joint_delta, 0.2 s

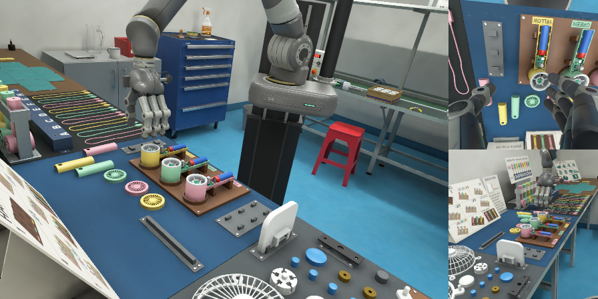R joints 46 29 -15 116 8 43 -141, 323 -406 123, 6 3 -100, 58 81 6, 101, tips 0 -68 176, 30 56 178, 0 56 178, -30 57 178. Torso joints 810. Base. Camera 1206 -52 502, -90 -10 -42, -16 98 12

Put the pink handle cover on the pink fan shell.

R518546489418465543492481t500510500i500488500m500488500r500488500 B500500500
